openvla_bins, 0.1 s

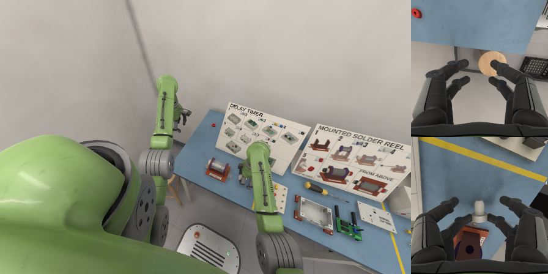R 205 215 727, 0 63 78, -14 77 -62, 74, tips 19 -45 146, 18 45 147, -18 20 144, -18 -20 144. L -147 -60 751, 3 57 82, -36 77 -52, 38, tips 18 27 147, 18 -27 147, -18 -27 147, -18 27 147. Base. Head 26 51. Camera 745, 0 -63 -78

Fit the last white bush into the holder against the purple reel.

127 123 123 128 138 142 149 128 128 128 128 128 128 128 128 128 128 128 128 128 128 128 128 128 128 77 128 128 128 128 128 128 128 128 128 128 128 128 128 128 128 128 128
